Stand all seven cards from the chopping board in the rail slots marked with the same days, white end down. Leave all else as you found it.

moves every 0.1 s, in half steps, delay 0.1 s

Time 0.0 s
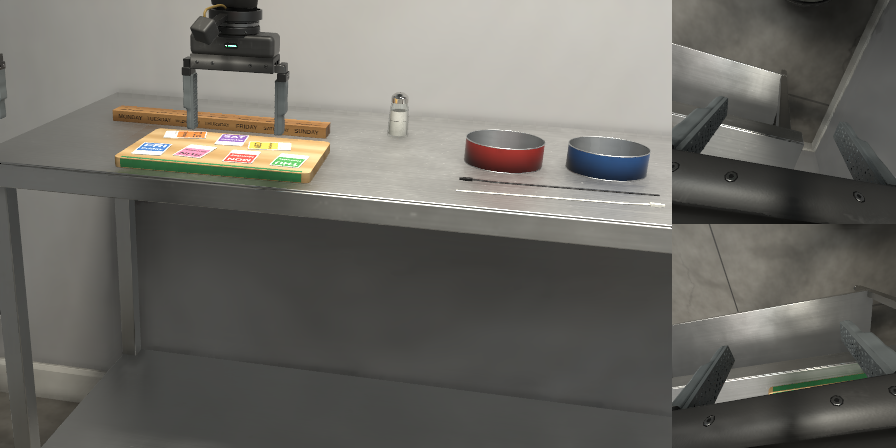C519 R470566530500600500401500513110e486460482 L363572560500600500401500513110e312469543

hold
B501500497
B502500490
R500500500 B504500480
L502500500 B507500469
R504500497 B509500460
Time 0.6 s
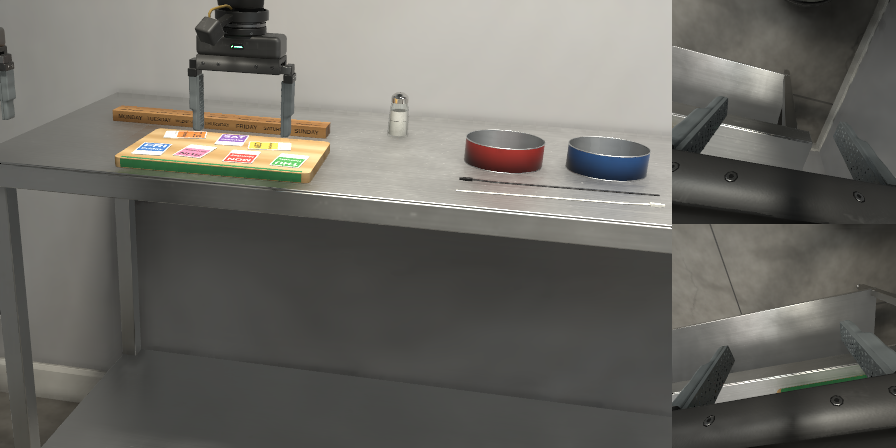C519 R473566526500600500401500517110e488460479 L368572561500600500401500516110e315469545

L504500499 B511500451
B512499443
R500500498 B514499435
B516499429
R502500498 B517499425
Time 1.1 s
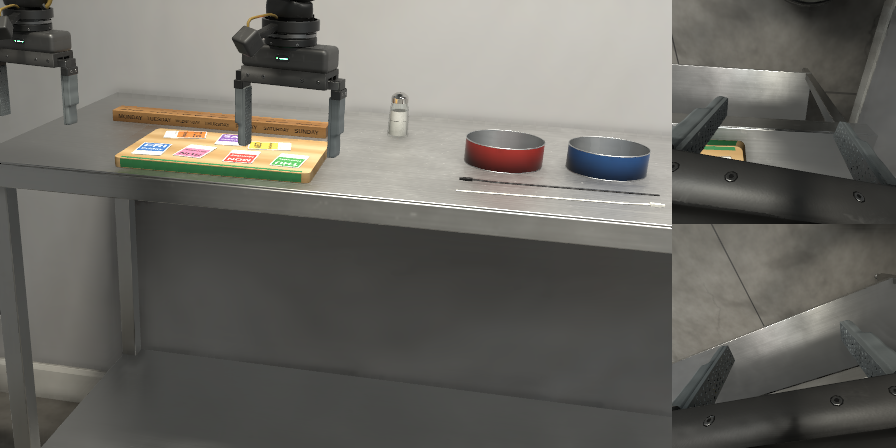C519 R491566504500600500407500536110e495460457 L395572559500600500407500536110e338469553

L502500500 B518499421
B518499418
R500500498 B518499418
B518498416
B518498418
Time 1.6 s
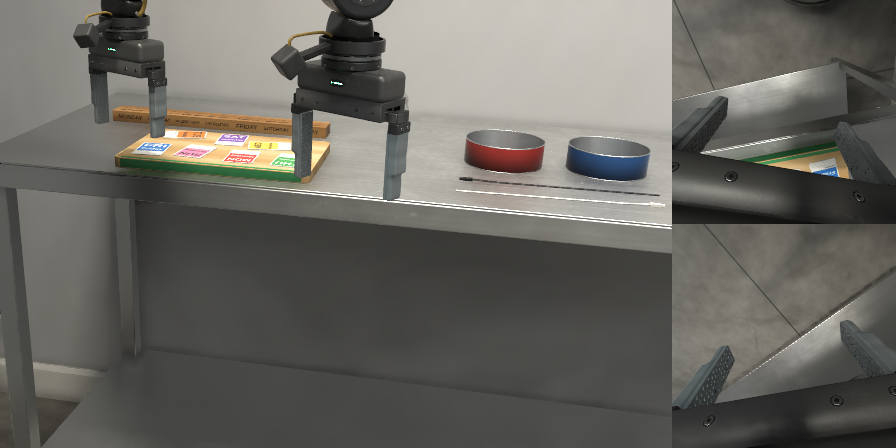C519 R508566467500600500421500562110e498460421 L432572548500600500421500562110e375469559

B518498421
B516499428
B515499431
B514499438
R498498500 B513499444
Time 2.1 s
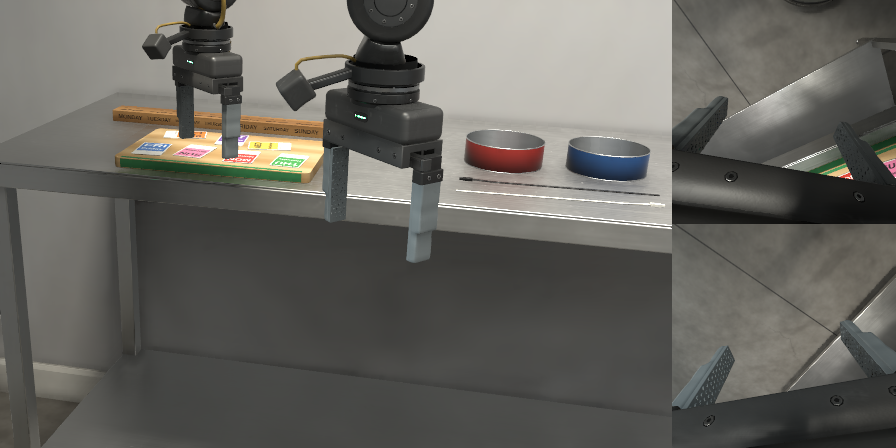C519 R513566429500600500441500581110e491460387 L463572527500600500441500581110e412469553

L498500502 B511499453
B508499461
R499498504 B506499471
B504499481
B502500491
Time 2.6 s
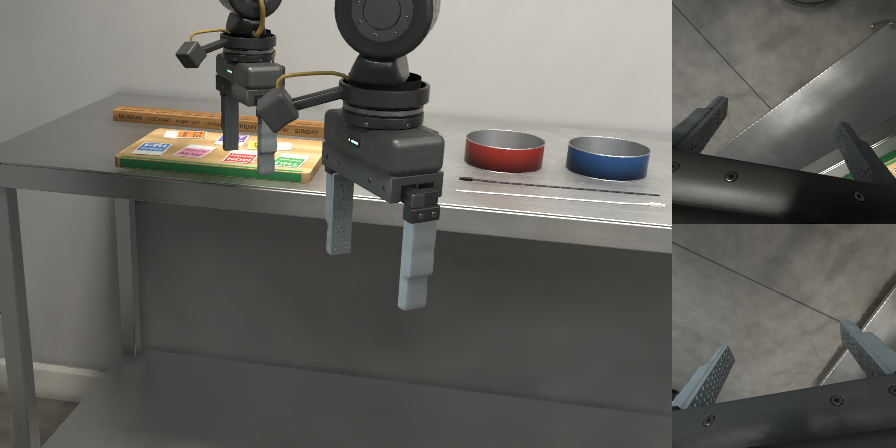C519 R512566409500600500454500589110e482460368 L476572513500600500454500589110e432469546

R501500504 L499500504
hold
hold
hold
hold
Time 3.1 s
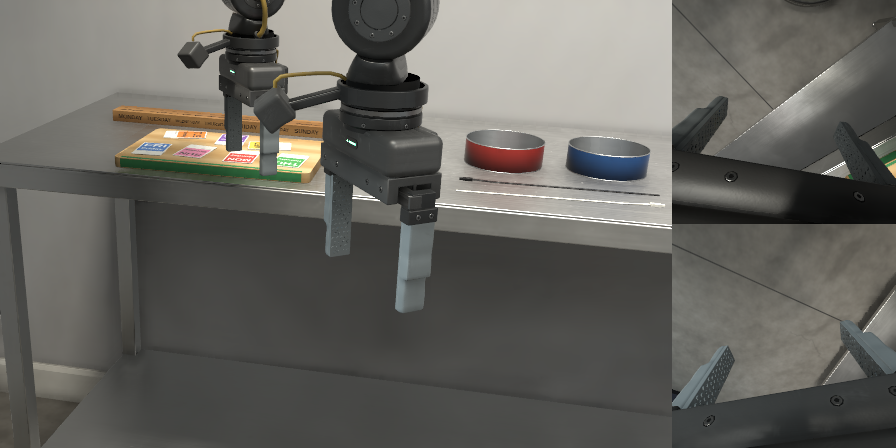C519 R512566408500600500455500589110e481460367 L477572513500600500455500589110e433469545

L498500513504494499460
L495500531506486499460
L492502558512474498460
L486504584515464495500
L484506604519460493500
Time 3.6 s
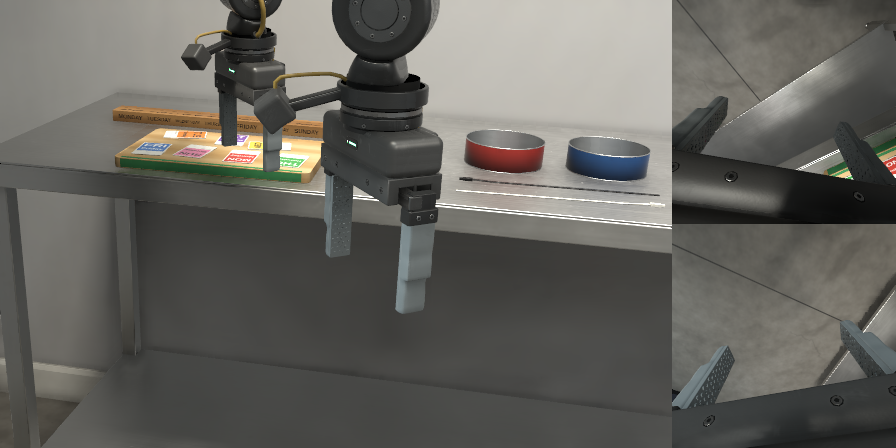C519 R512566408500600500455500589110e481460367 L475572522501600507443495582110e433469548

L482508617519458493500
L481510623519456491460
L481510623518458489467
L482512621518460487500
L482516621520460486500e480528560
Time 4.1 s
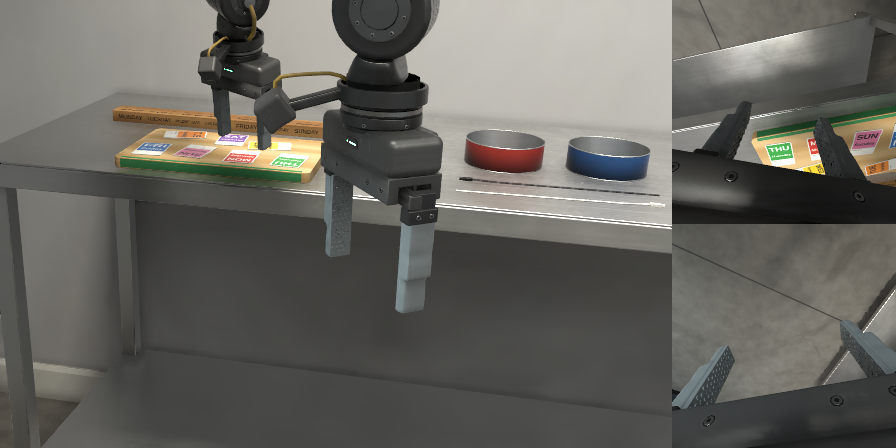C519 R512566408500600500455500589110e481460367 L470575553504597524416490553062e428469561

L482520619520458484500e479544567
L481524613518460485500e478548563
L484530596516464485500
L486532573514470485500
L491528542510482490500
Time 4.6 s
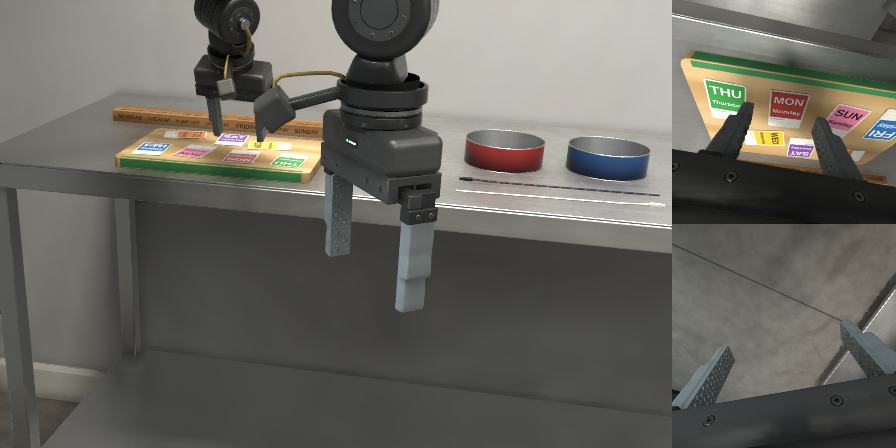C519 R512566408500600500455500589110e481460367 L466581581505592540402497518061e422478576

L497522519505492495500e498528513
L501512506
hold
hold
hold
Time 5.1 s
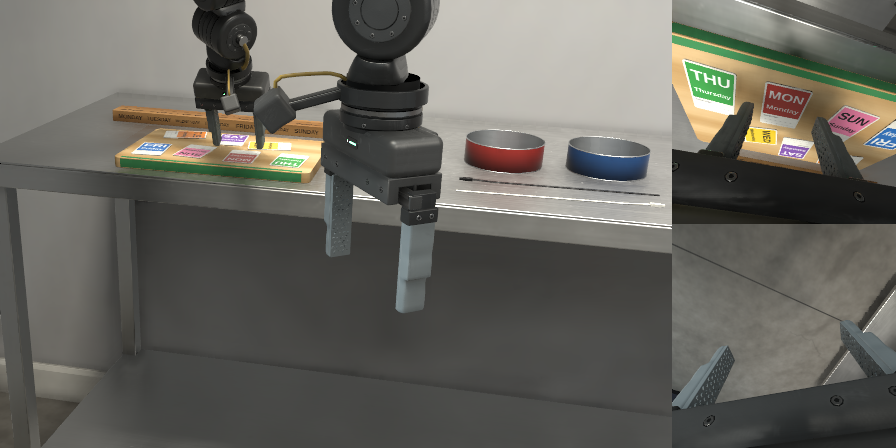C519 R512566408500600500455500589110e481460367 L465585585505590543401500512061e422484579

hold
hold
L500512500
L500524502
L500526502
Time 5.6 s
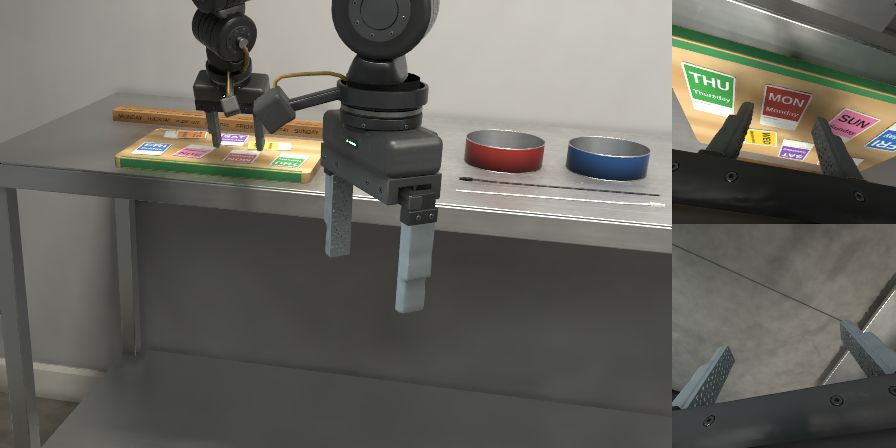C519 R512566408500600500455500589110e481460367 L465587585505590543401500513061e422484579

L500520500
L500514500
L498510500e501518504
L498506500e497512507
Le498504502
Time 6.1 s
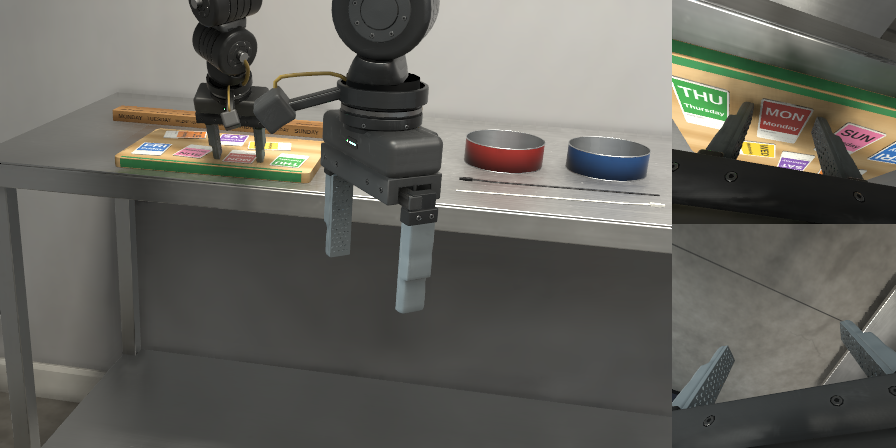C519 R512566408500600500455500589110e481460367 L465591585505590543401500513062e423489579

hold
hold
hold
L500502500502500500476
hold
hold
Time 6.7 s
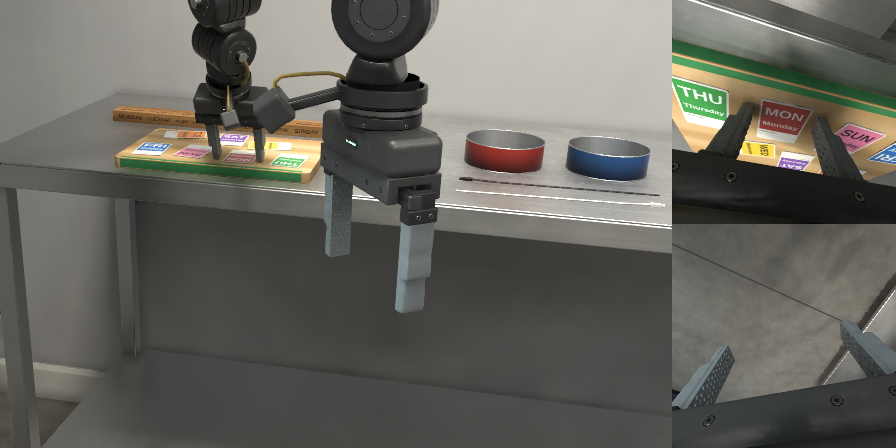C519 R511566408500600500455500589110e481460367 L465591585506590544401500513061e422489579

hold
hold
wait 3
L498496502
L497486505498498500500
L490472512499494496500
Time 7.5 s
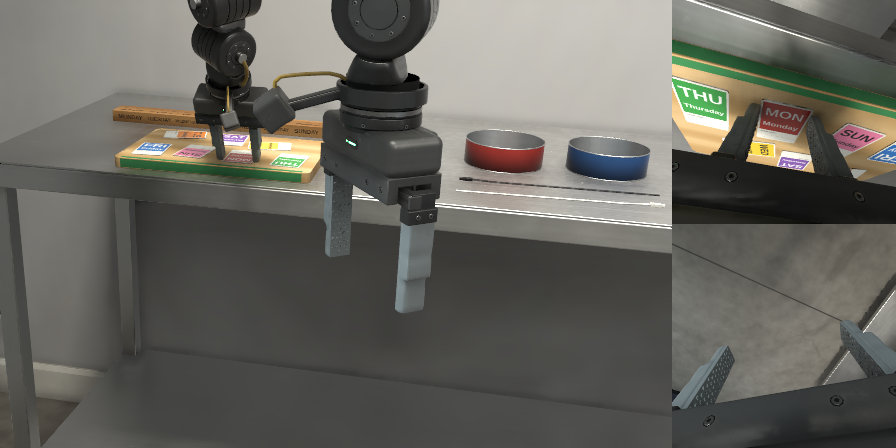C519 R512566408500600500455500589110e481460367 L465591585506590544401500513049e422489579

L479462522503486491500
L464458539505470483500
L452458553507452472500
L441462569510438462500
L430466579510428454500
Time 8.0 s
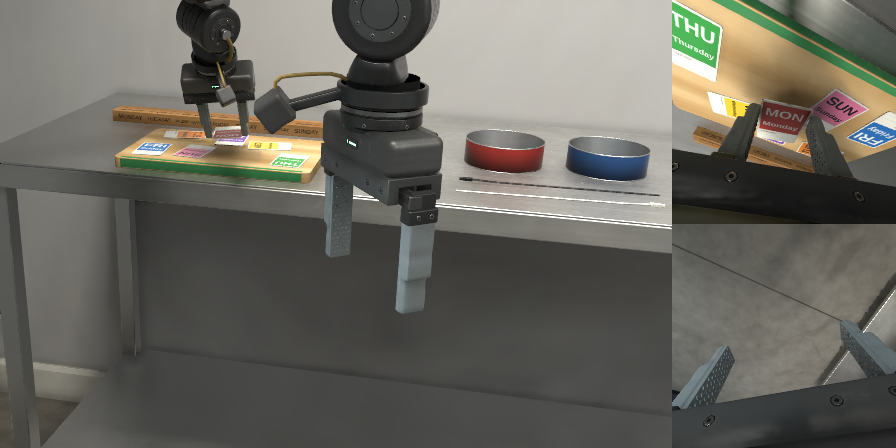C519 R512566408500600500455500589110e481460367 L458581593507587548401513491049e415483587

L427472582509424448500
L425476582510424443500e439486547
L427482582510426443500e447482536
L427484584510428439500e443492536
L429488583508430438500
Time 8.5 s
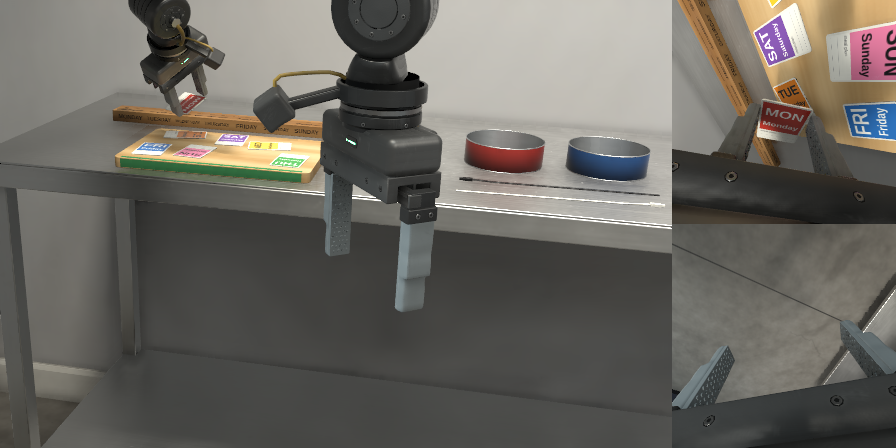C519 R511566408500600500455500589110e481460367 L439574614510578561444556439049e399479600

L431490583507432434500
L431492585508434432500
L436496586508438430500
L438498588508440428500
L440498588507442426500
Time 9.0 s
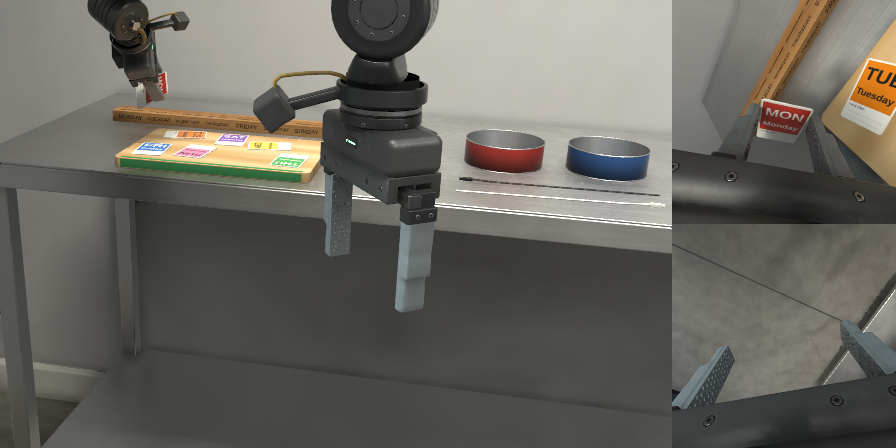C519 R511566408500600500455500589110e481460367 L421572637513566574527569433049e378483611

L446500585505444422500e386552532
L451504582505448422500e373574526
L458504576505454426500e375578516
L465504569505460432500
L479504554503472447500
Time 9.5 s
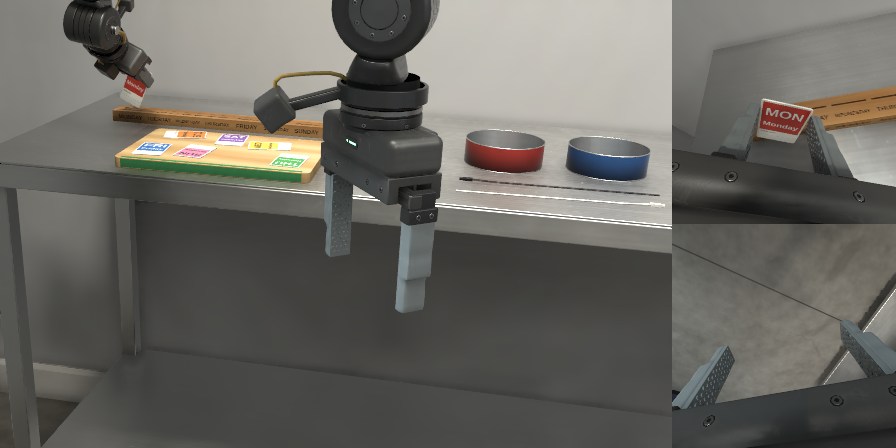C519 R511566408500600500455500589110e481460367 L407573659514553584590529466049e349498619

L491504540503482461500
L498504525502492477500
L501504516501498492500
L503502508
L502500502500500500500
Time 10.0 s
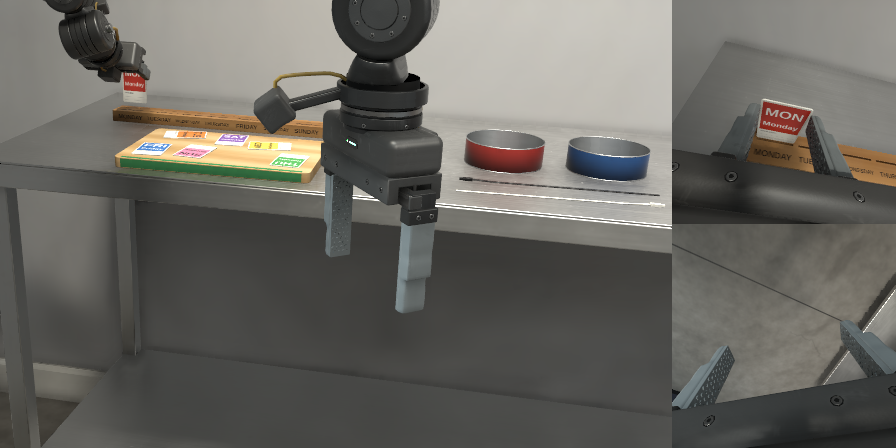C519 R512566408500600500455500589110e481460367 L403574669516546587598500483049e338502618

hold
hold
hold
hold
L500506502
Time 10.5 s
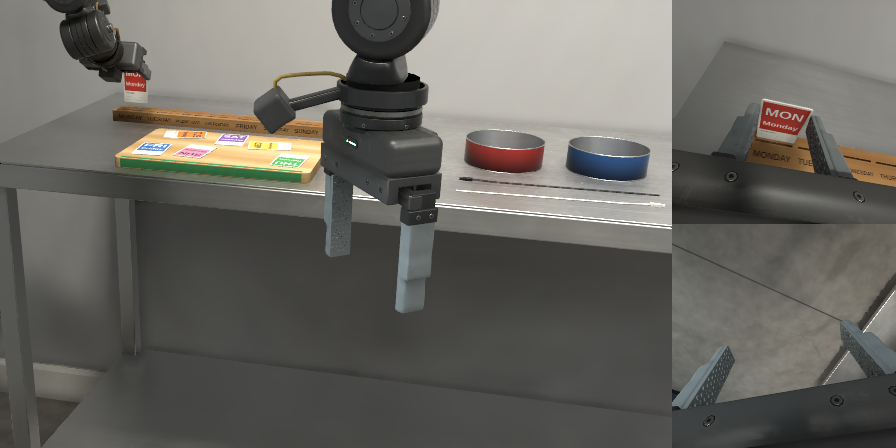C519 R512566408500600500455500589110e481460367 L404574669516546587598500483049e338502618

L502512502498502500500
hold
hold
hold
L500500500
L500504500
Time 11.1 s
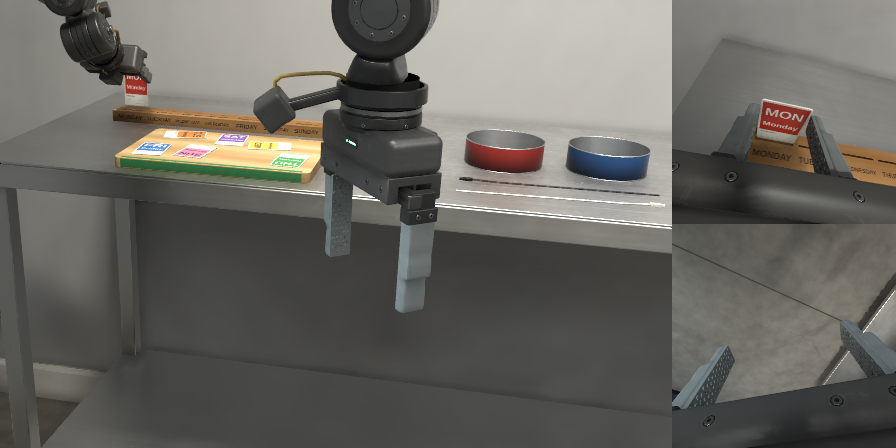C519 R512566408500600500455500589110e481460367 L404575669516547587598500482049e338502618

L500508500
L500508500
L498508500
L498506498
L500506498
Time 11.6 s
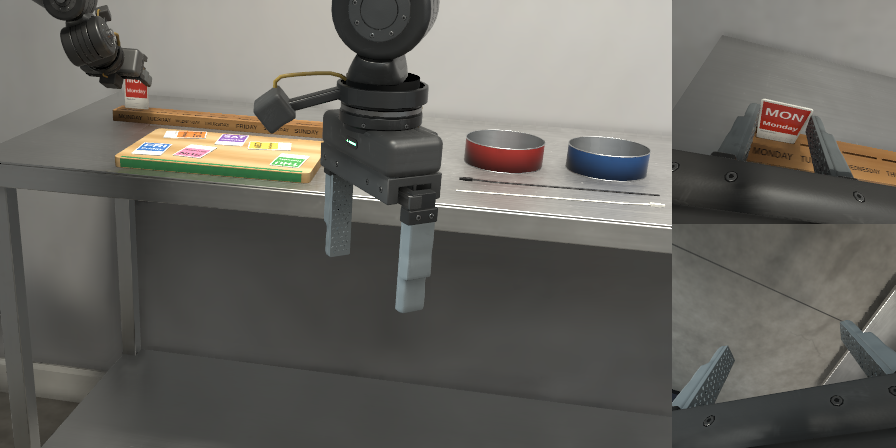C519 R512566408500600500455500589110e481460367 L404577670516547587598500482049e338502618

L500508500498500500500
L500510502496500501500
L500510502494500501500
L500506502
L498504502498500500500
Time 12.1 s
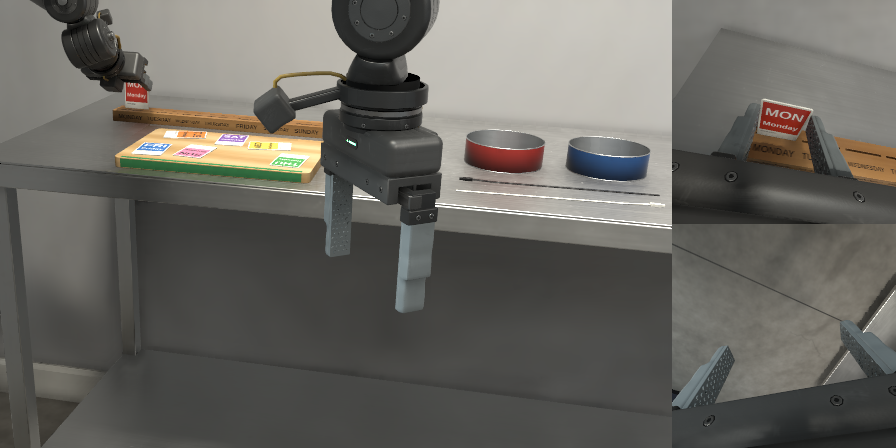C519 R512566408500600500455500589110e481460367 L404580670516549586598500482049e339503618

hold
hold
L500500500498500500510
L500500500498500500504
hold
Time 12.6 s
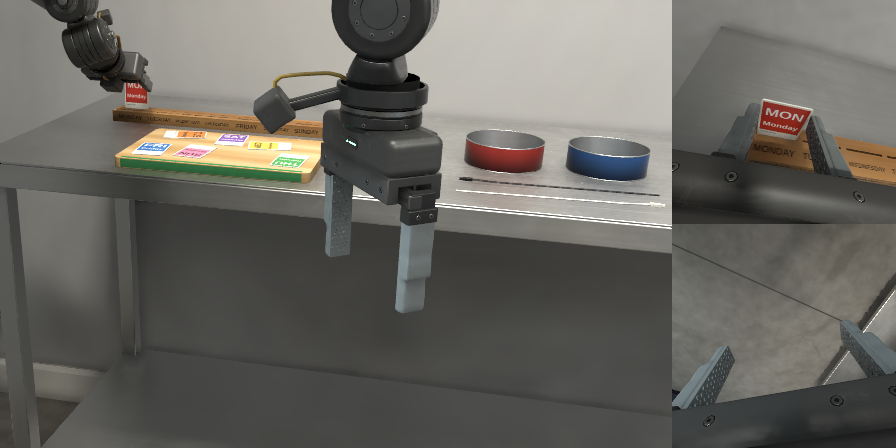C519 R512566408500600500455500589110e481460367 L404580670516550585598500482049e339503618

hold
hold
hold
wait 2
L500498490497502509500
L501494480491506520500
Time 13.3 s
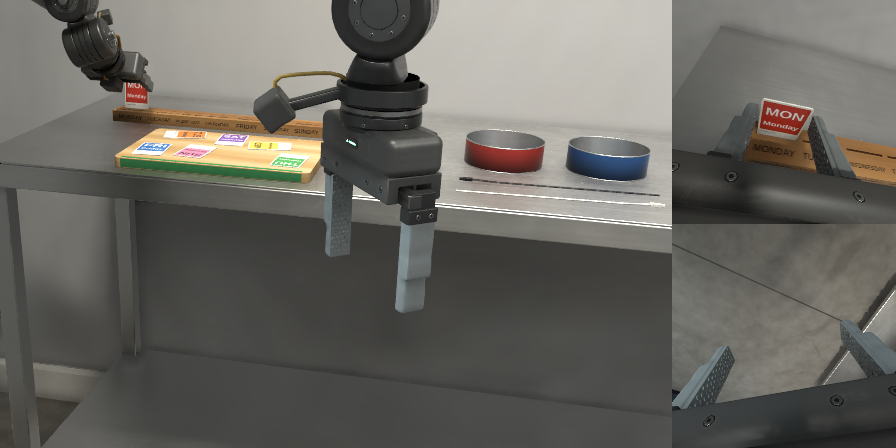C519 R512566408500600500455500589110e481460367 L404580670516551585598500482053e339503618

L510490462481512534500
L517488448474518547508
L533486435467524554500
L544488427463528557500
L554492424461530555500e607456486
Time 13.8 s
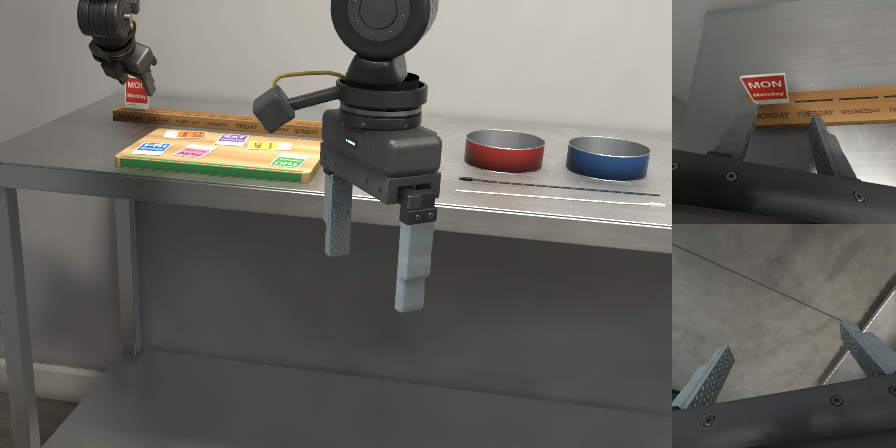C519 R511566408500600500455500589110e481460367 L409577657506571570588529463053e349499619

L558496423458534552500e610442477
L559498429457536546500e603452472
L561498433455538542500e602468466
L565504432452542539500e601484462
L566510434451544535500e606490453
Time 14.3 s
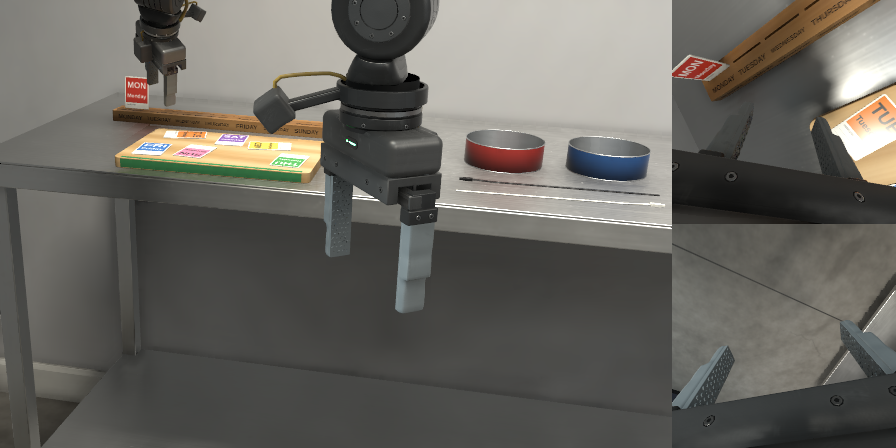C519 R511566408500600500455500589110e481460367 L424577638488592538553538424061e376488613

L563516440450544529500e607502447
L558520447450542525500
L547524457454536518500
L535528470464530512500
L520524484477520506500
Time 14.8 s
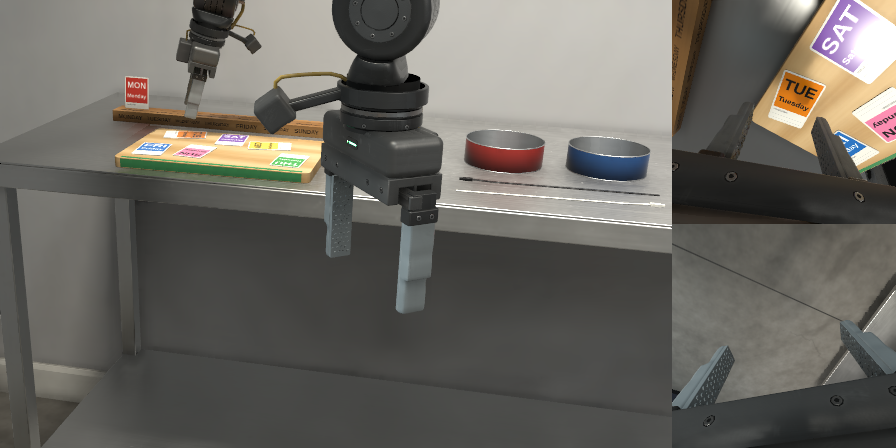C519 R512566408500600500455500589110e481460367 L439582625474597504514508401061e403491599

L509518494488510502500
L500510500
hold
L498500500
hold
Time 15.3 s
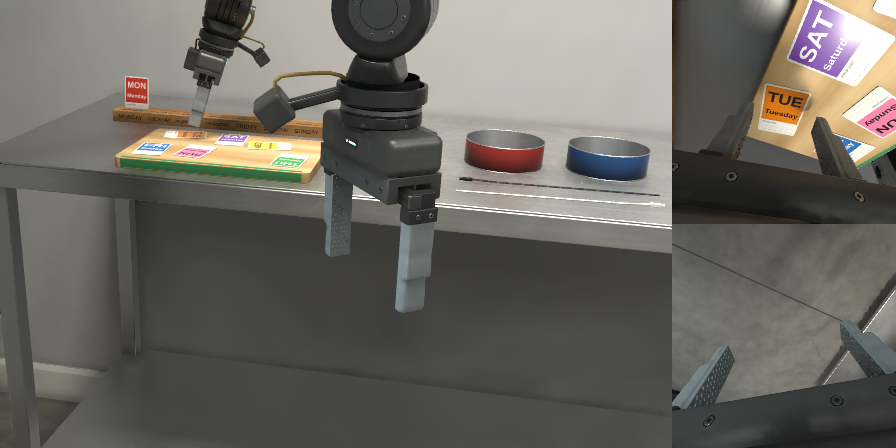C519 R511566408500600500455500589110e481460367 L441585623472596498507500400061e411497593

L500502500
L500512500
L498524500
L498526502
L500520502
L500514500
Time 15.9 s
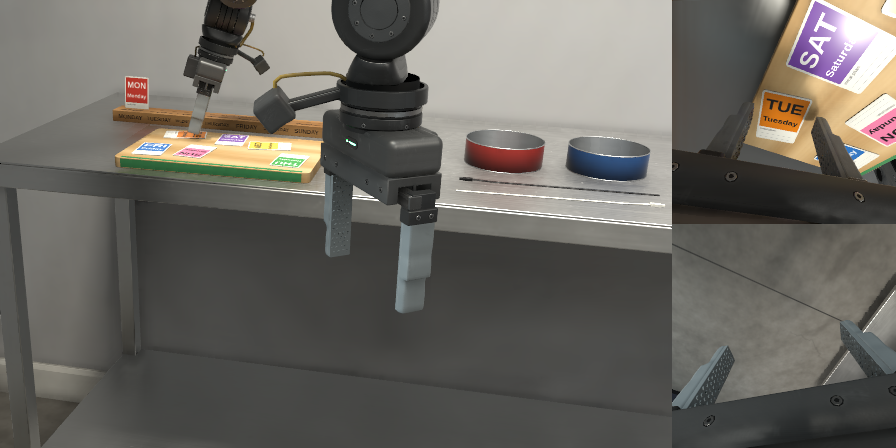C519 R512566408500600500455500589110e481460367 L441589623472596498507500400061e412500592

L500510500
L500506500
hold
hold
L500502500500500500476
hold
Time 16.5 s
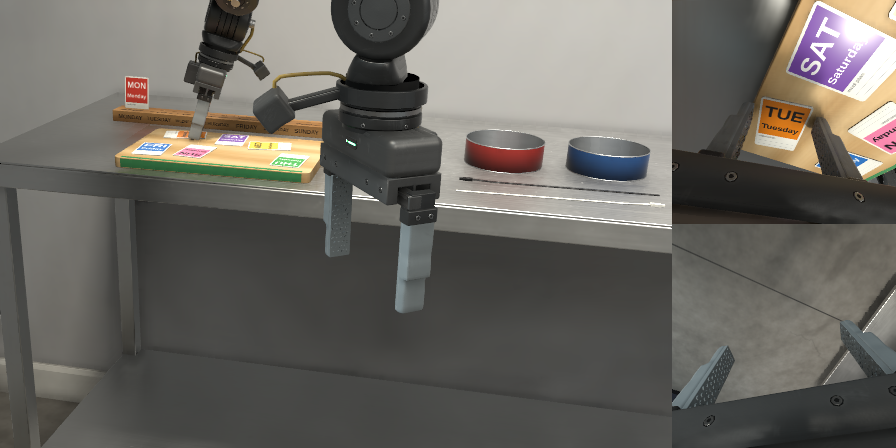C519 R511566408500600500455500589110e481460367 L441591623473596498507500400061e412502592

hold
hold
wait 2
L498498500
L498490502500498500500
L497478505508494499500
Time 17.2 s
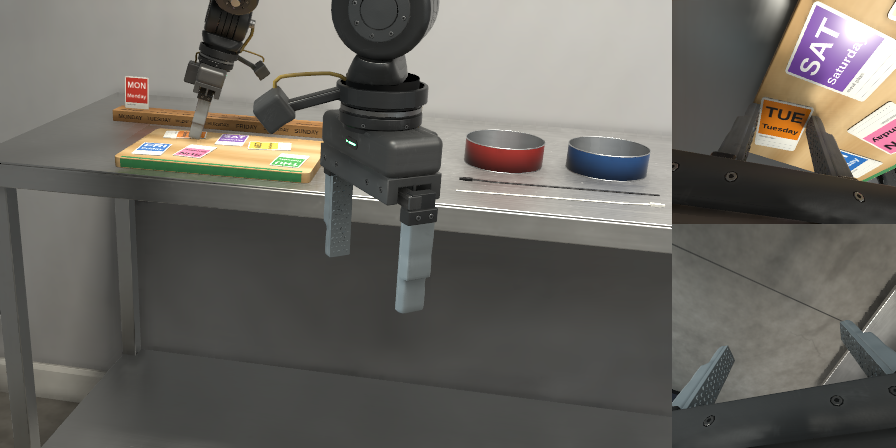C519 R512566408500600500455500589110e481460367 L441591623473596498507500400049e412501592

L493466507516490497500
L484458515529480491500
L478454524542470487500
L471454533549464479500
L469460542552462475500
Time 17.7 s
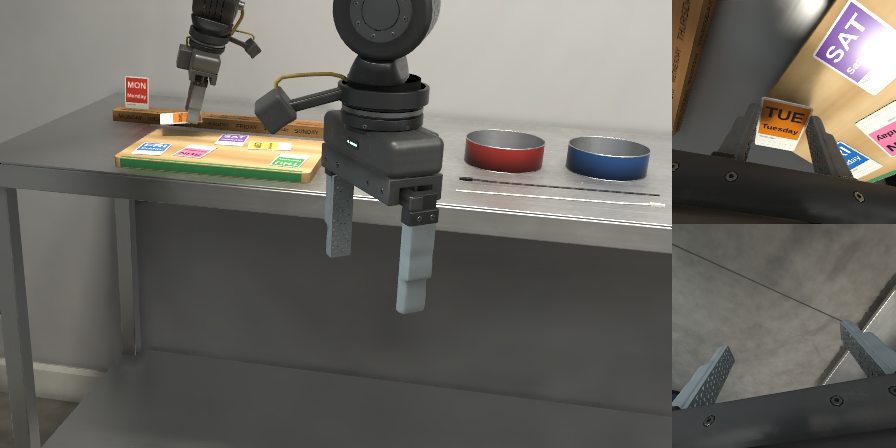C519 R512566408500600500455500589110e481460367 L438583627477596515522520405049e401491601

L467470546552462471500
L466476551551464467500
L465480555550466463500e451492523
L465484557550466459500
L466488559547470455500
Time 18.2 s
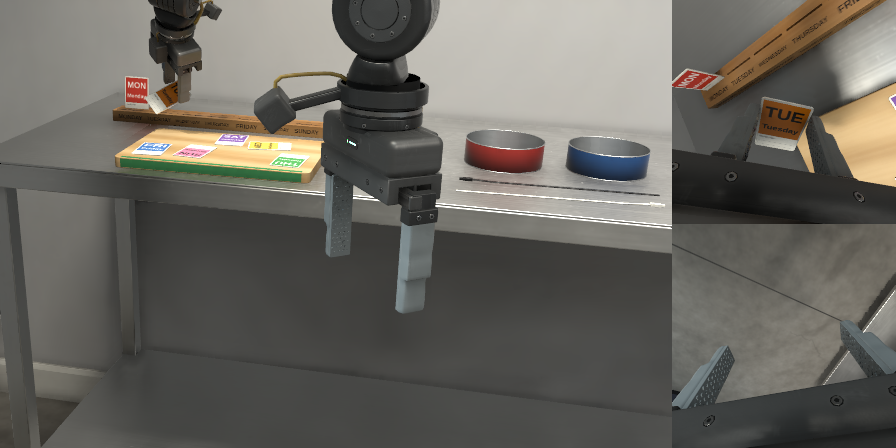C519 R512566408500600500455500589110e481460367 L429574639491584553560547435049e384486610

L466492563544474452500
L469496564544476448500
L473500566543478446500
L480504560541482444500
L485506555537488445500e450560515
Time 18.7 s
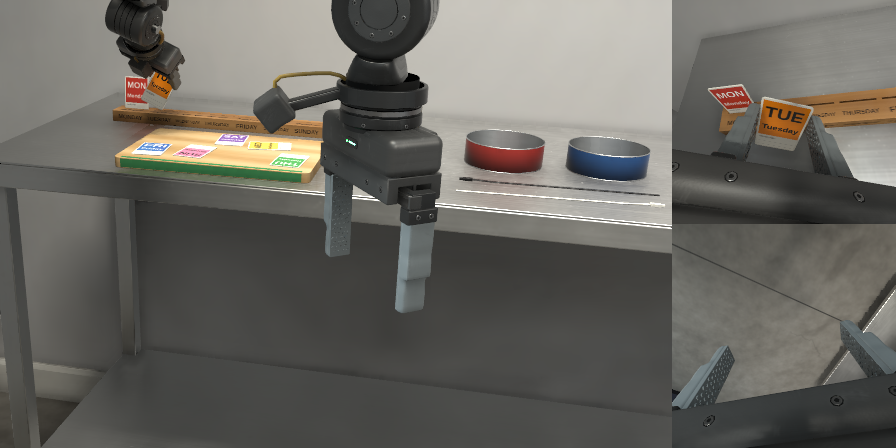C519 R511566408500600500455500589110e481460367 L421573656507557582591531471049e373492614

L492508546528492452500e446554515
L494506538520496464500e455532510
L498504525513498480500e478512504
L500504512507500491500e486504502
L503502506
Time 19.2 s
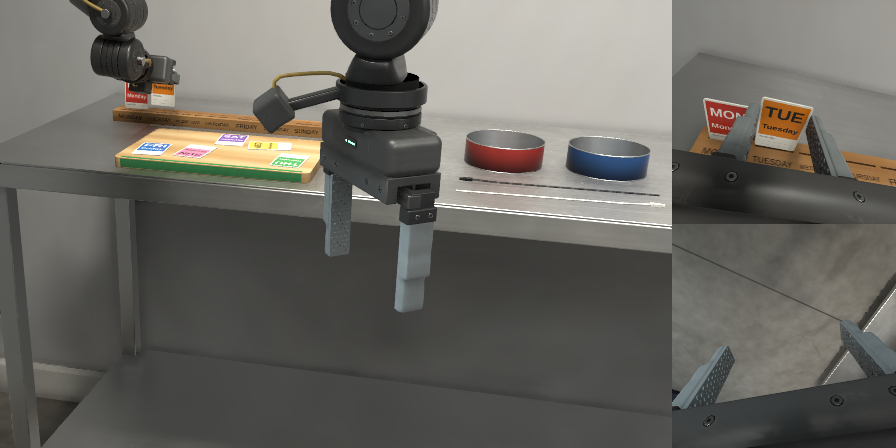C519 R511566408500600500455500589110e481461367 L418575667516532593598501483049e363503617

hold
hold
hold
hold
L500502498
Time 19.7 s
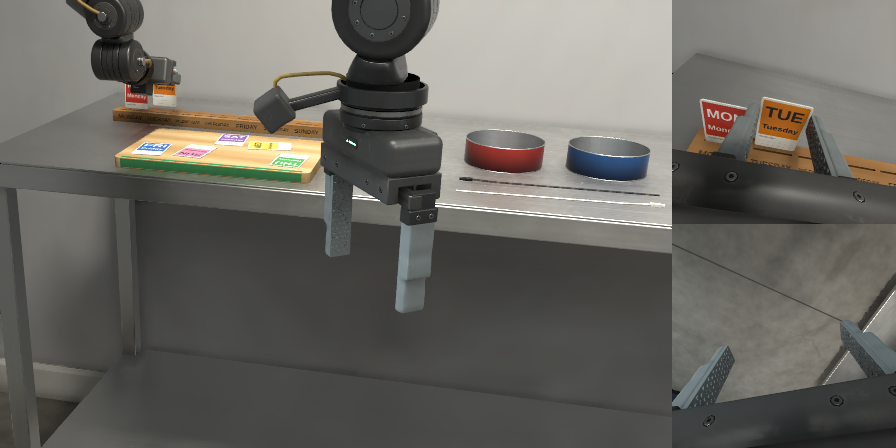C519 R511566408500600500455500589110e481460367 L419575668517530594598500482049e363502617

L500506498e494508501
L500510498e492512501
L498510500e492510501
L500508500
L500506500
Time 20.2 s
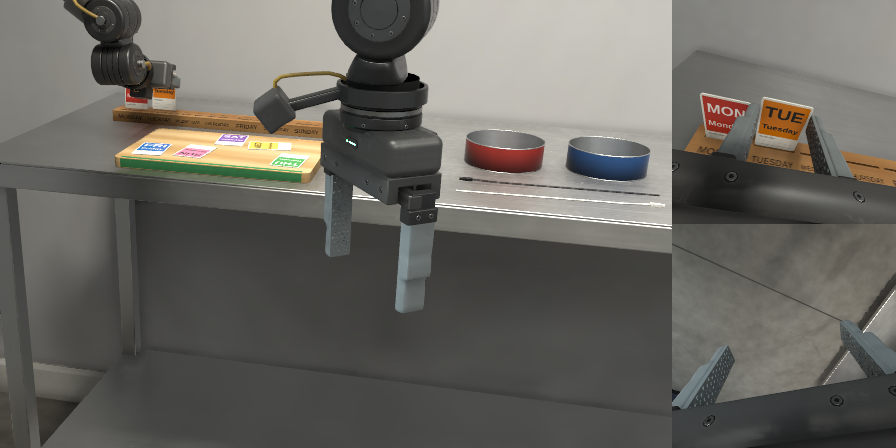C519 R512566408500600500455500589110e481460367 L418577667517530594598500482049e361504617

L502506498
L500508498
L500508500
L500510502496500501500
L500510502494500501500
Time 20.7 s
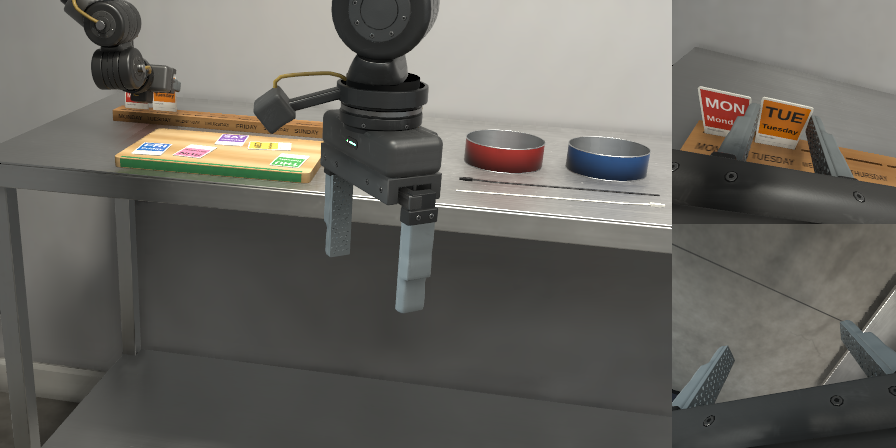C519 R512566408500600500455500589110e481460367 L419579667517531594598500482049e362505617

L500508502
L500502500498500500500
L500500500
hold
hold
L500500500500500500510
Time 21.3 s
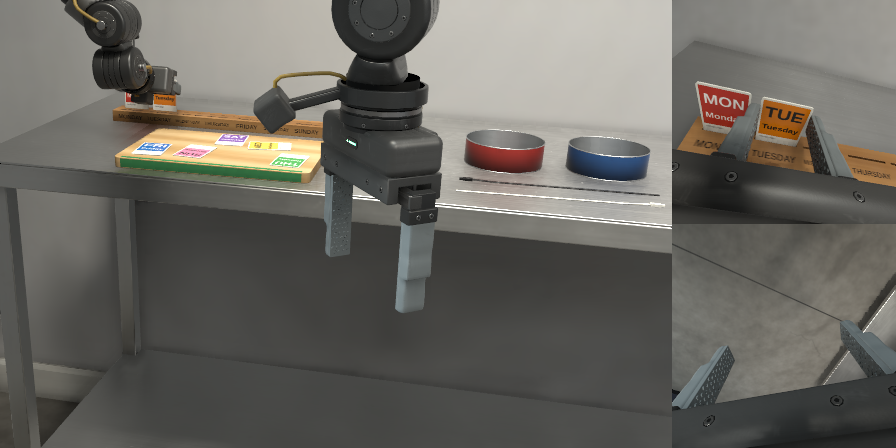C519 R512566408500600500455500589110e481460367 L419580668517533593598500482049e362505617

L500500500500500500504
hold
hold
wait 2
L501496492495498493500
L503494479485496482500
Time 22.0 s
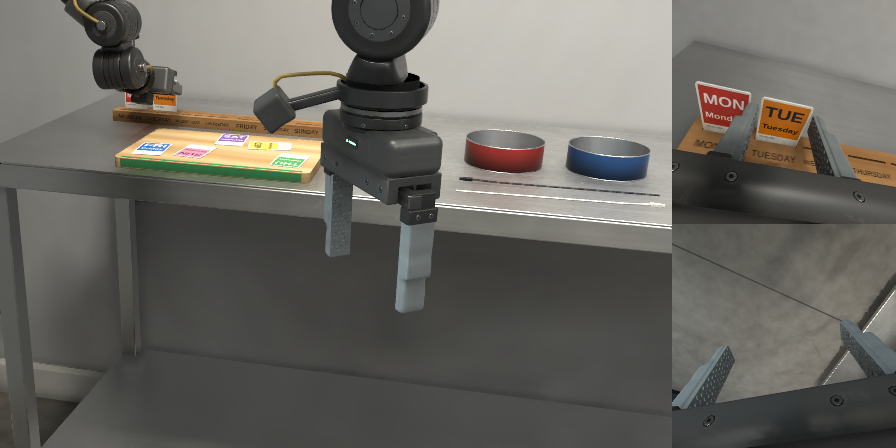C519 R512566408500600500455500589110e481460367 L419580667517534593598499482053e362505617

L512492461472494466500
L527488445460490454508
L545488431452482447500
L557490421446478446500
L569492415442474447500
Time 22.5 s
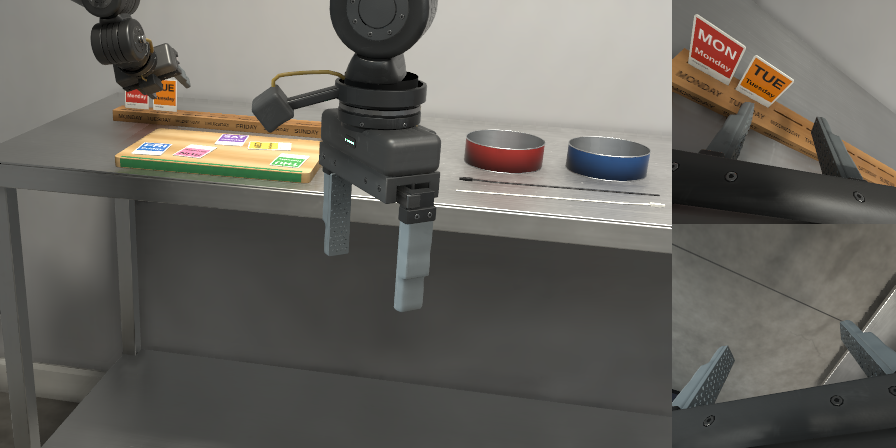C519 R511566408500600500455500589110e481460367 L426578654525554580592460499061e355506618

L573494416440470449500e539492493
L575496418439464454500
L575496420438462460500
L576500422437460464500
L575506426438458468500
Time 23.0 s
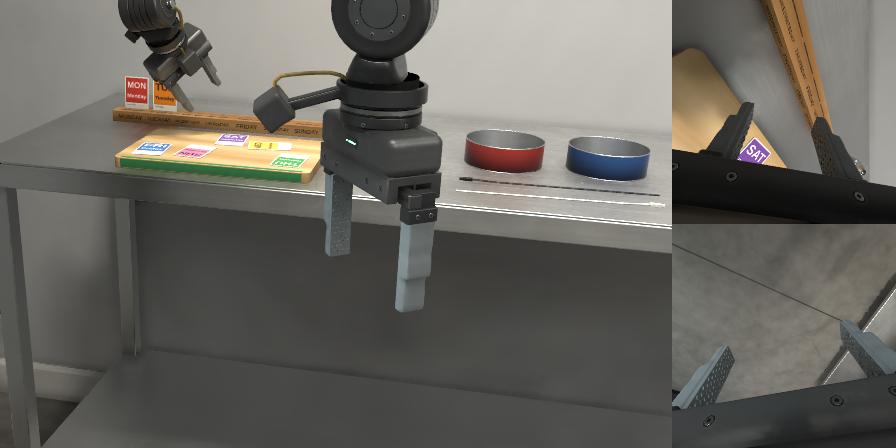C519 R512566408500600500455500589110e481461367 L445576633533579552560440553061e365506617

L577508428436454472500
L577510428435452477500
L570516435436452483500e550516481
L561520445439454486500e542516483
L549524457448462491500
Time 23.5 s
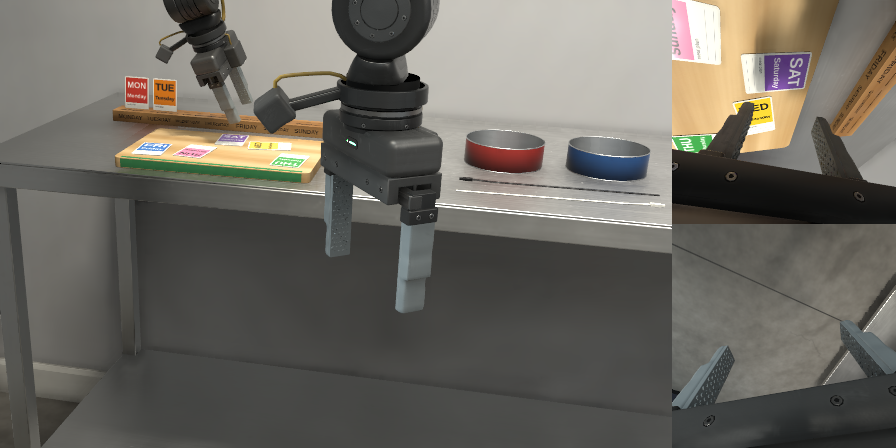C519 R512566408500600500455500589110e481460367 L465579615537591517516475596061e379509613

L535526470461472497500
L521522482477482498500
L509518492492492499500
hold
L500502500500500500500
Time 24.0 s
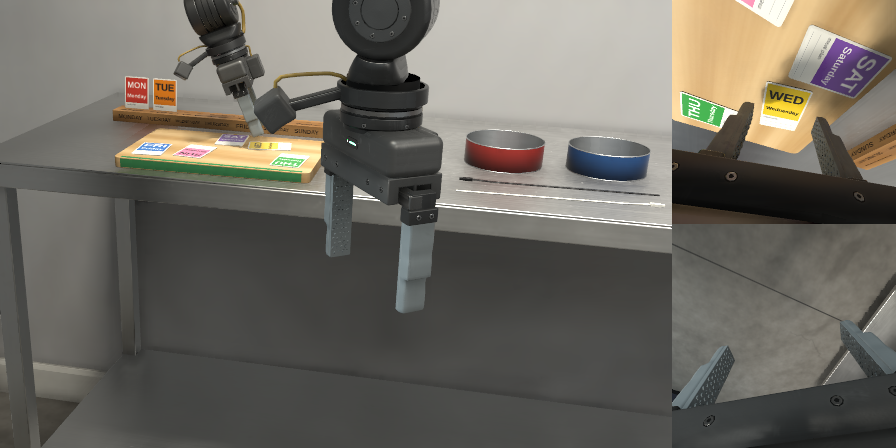C519 R512566408500600500455500589110e481460367 L472585609537593501497500600061e385514609

hold
hold
L500512500
L500524500
L500526500
L498520502
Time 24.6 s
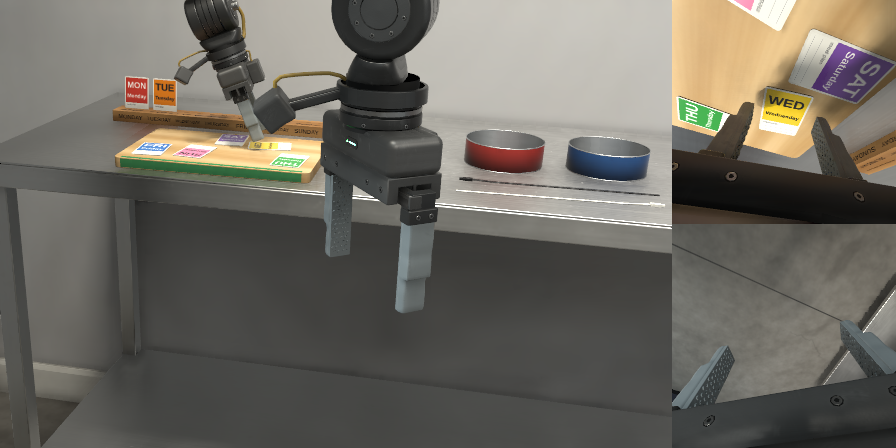C519 R512566408500600500455500589110e481460367 L472588609537593501497500600061e386515609

L498514500
L500510500
hold
hold
L500502500500500500476
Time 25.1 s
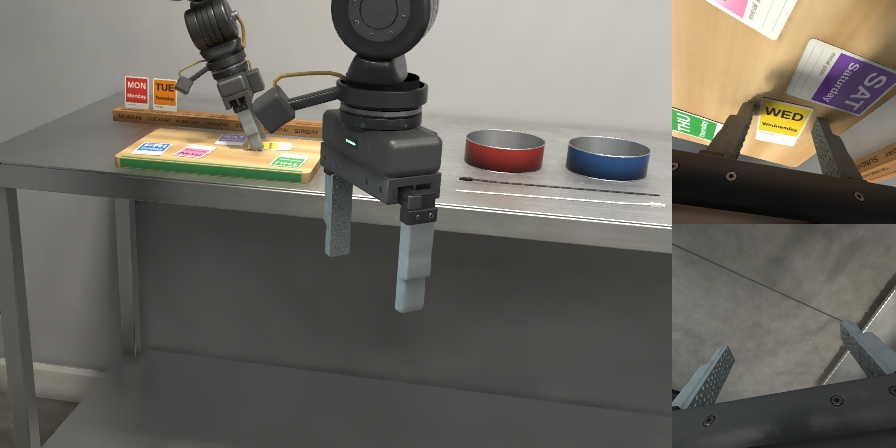C519 R511566408500600500455500589110e481460367 L472591609537593501497500600061e386517609

hold
hold
hold
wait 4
L500496500
L498488500502502500500
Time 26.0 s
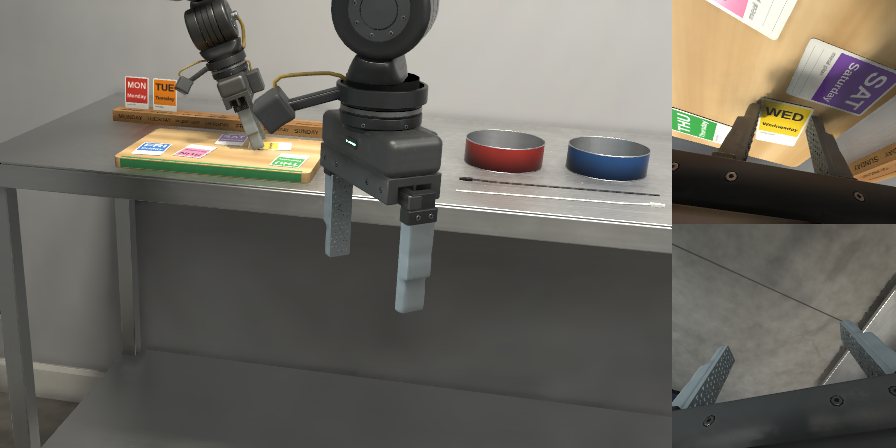C519 R511566408500600500455500589110e481460367 L472591609537593501496500600049e386517609

L493472507508508501500
L486460515516514501500
L476452526531526503500
L466452538548538506500
L456458550557544510500
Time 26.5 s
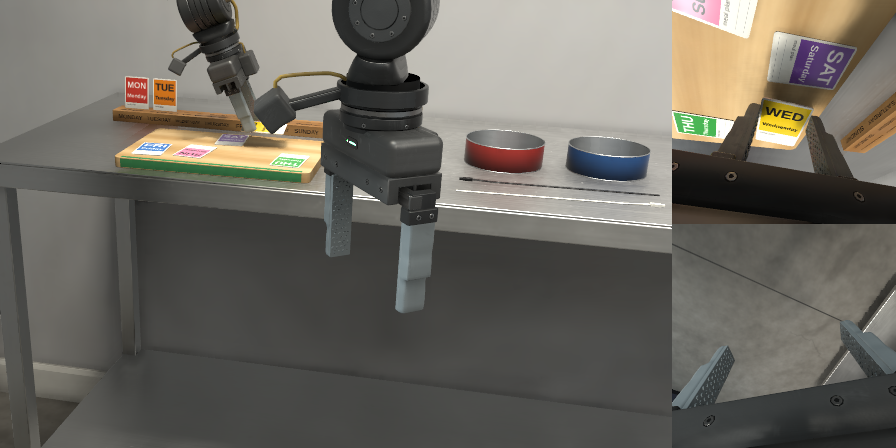C519 R512566408500600500455500589110e481460367 L468582613537592512511483598049e383512611

L451464557560548516500
L448472562561548522500e472468513
L446478566561546526500e473472511
L446484566562544532500
L447488570561542536500
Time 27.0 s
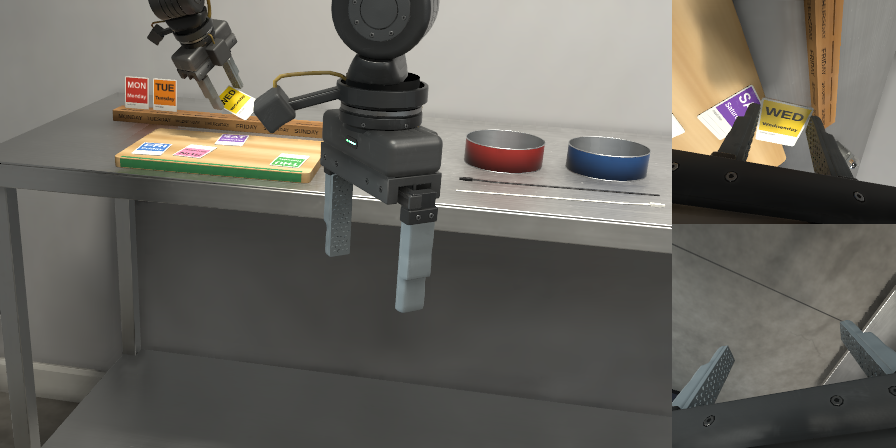C519 R512566408500600500455500589110e481460367 L454574629533583545555444562049e375504614

L448490572560540540500
L448492574556538543500
L448496576557534547500
L450500576556530551500e494500503
L456504573554526554500e506500497
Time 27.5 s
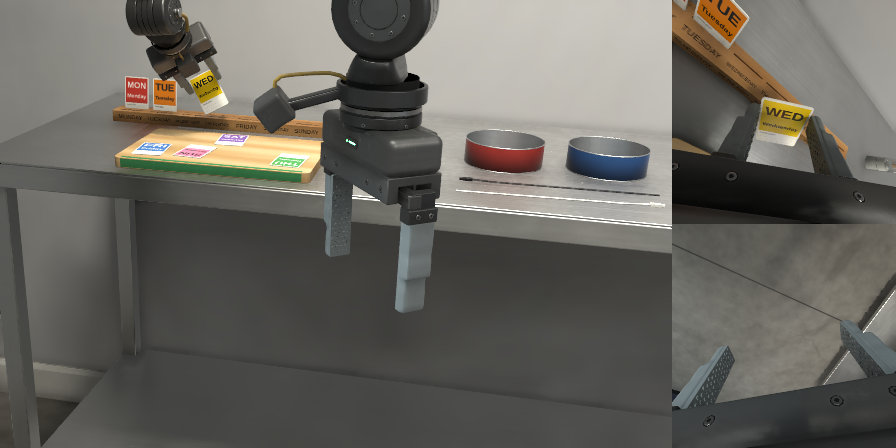C519 R511566408500600500455500589110e481460367 L440572648525562574590456507049e369503616

L467504567550522554500e518502497
L477506555540516546500
L485508543529510536500
L493508530516506522500
L497506517508502509500
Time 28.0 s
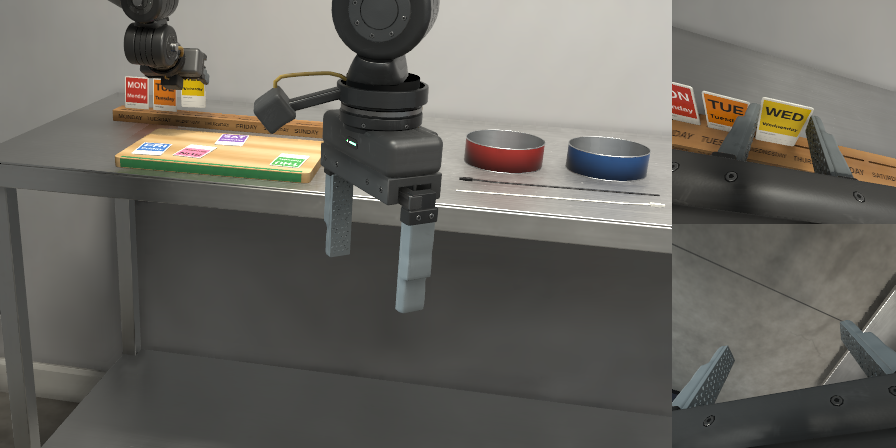C519 R512566408500600500455500589110e481460367 L433574663516541590599498483049e373504615

L499502506
hold
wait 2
L502502500
L500506500
L500510498
